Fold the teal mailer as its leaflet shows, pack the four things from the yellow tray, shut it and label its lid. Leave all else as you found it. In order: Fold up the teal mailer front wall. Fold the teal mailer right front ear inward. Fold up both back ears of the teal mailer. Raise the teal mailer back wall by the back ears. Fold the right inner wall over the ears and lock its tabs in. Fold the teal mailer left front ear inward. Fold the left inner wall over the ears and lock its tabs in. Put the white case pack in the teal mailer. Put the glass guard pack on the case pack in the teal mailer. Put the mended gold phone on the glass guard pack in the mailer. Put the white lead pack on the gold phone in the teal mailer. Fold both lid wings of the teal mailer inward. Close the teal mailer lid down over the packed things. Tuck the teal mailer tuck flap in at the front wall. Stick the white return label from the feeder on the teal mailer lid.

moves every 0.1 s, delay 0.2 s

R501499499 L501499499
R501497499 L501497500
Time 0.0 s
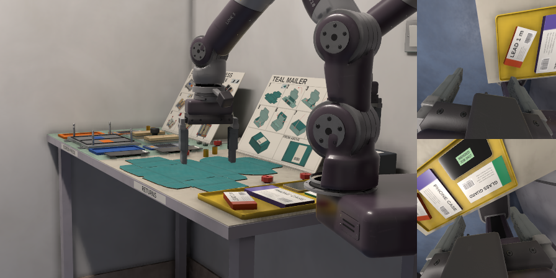C509 R586551585501600500598499521094e630460545 L500560555499600500598501520094e543460520

R501492500e500493500 L501492500e500493500
R501485500e500485500 L501484500e500485500
R501479499e500479500 L501478499e500479500
R501474499e501477499 L501473499e502477498
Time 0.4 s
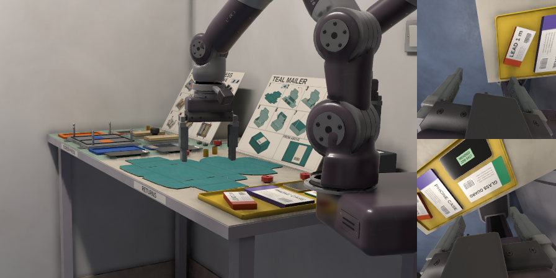C509 R586547585501600500598499521094e630457545 L500556555499600500598501520094e543458520

R501473499e501477499 L501473499e502477498
R501475499e501477499 L501474499e501477499
R502478499e500478500 L501478499e500477500
R501477500e500477500 L501477500e500477500
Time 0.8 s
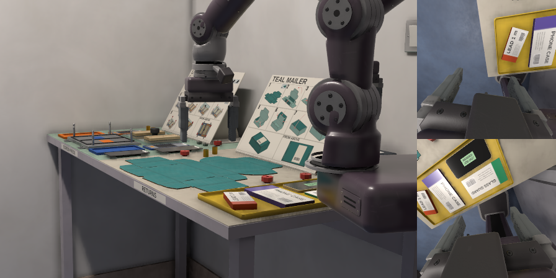C509 R586537585501600500598499521094e631448545 L500546555499600500598501520094e544448520

R501476500e500477500 L501477500e500477500
R501477500e500477500 L501476500e500476500
R501477499e500478500 L501476499e500477500
R501476499e500477500 L502476499e500477500
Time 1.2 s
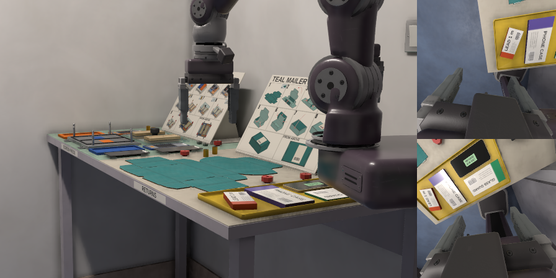C509 R586527585501600500598499521094e631438545 L499536555499600500598501520094e544438520

R501478499e500477500 L502478499e499477501
R501484500e498480502 L501484500e497479503
R501492500e499488501 L501492500e497488502
hold
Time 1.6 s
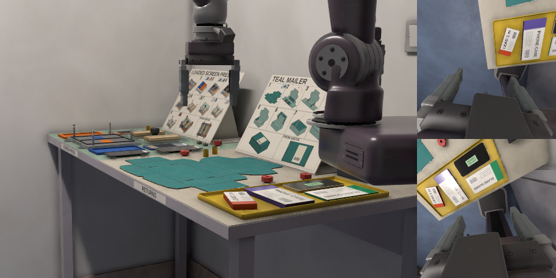C509 R585519585501600500598499521094e630429545 L500528555499600500598501520094e543429520

hold
hold
hold
L501498499
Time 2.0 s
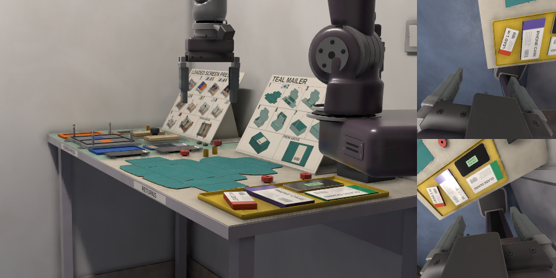C509 R585518585501600500598499521094e630428545 L500527555499600500598501520094e543428521

B498501497
B492503491
B485506482
B478510472
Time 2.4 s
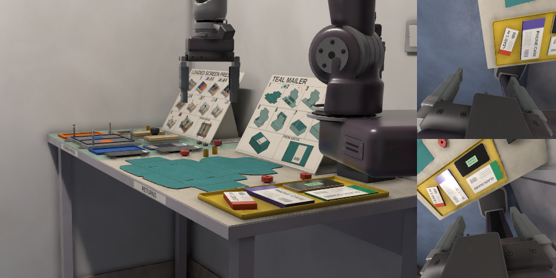C509 R586519585501600500598499520094e630428544 L500527556499600500598501519094e543428520

B471513464
B465516456
B459519448
B453522441
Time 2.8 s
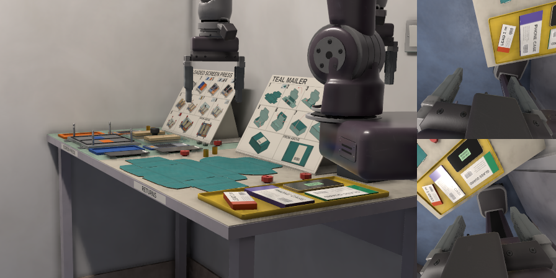C509 R592518574501600500600499510094e632428529 L503527554499600500600501509094e542428514

B448524435
B445526429
B441529423
R500499499 B438531420
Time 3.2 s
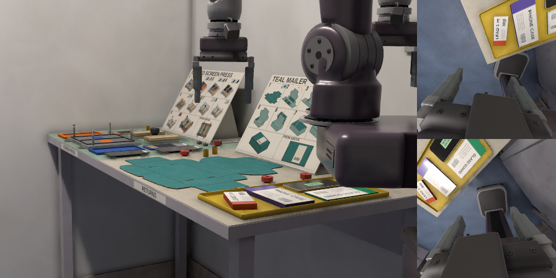C509 R599518554501600500600499491094e630428502 L509527550499600500600501491094e540428504

B436531419
B433533415
B434532415
B434533415
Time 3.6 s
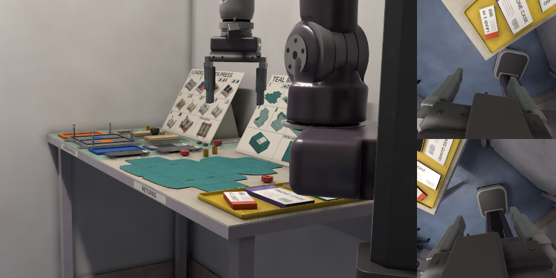C509 R603518526501600500595499468094e621428469 L514527544499600500594501467094e533428492

B434533415
B436532418
B439530421
B441528425
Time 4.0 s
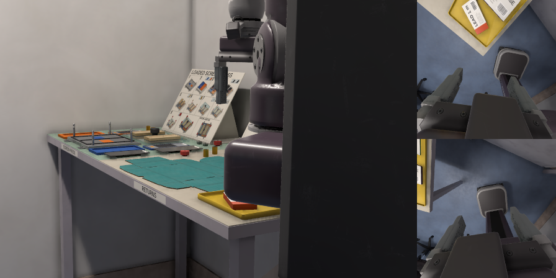C509 R600518497501600500584499446094e603428438 L518527537499600501584501445094e524428482

B444527429
B448525434
B454522441
B459519448
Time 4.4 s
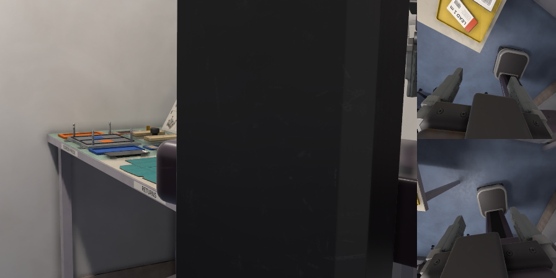C509 R592518474501600500571499429094e583428416 L520527530500600501570501429094e515428475

B465516455
B471513464
B478509472
B485506481
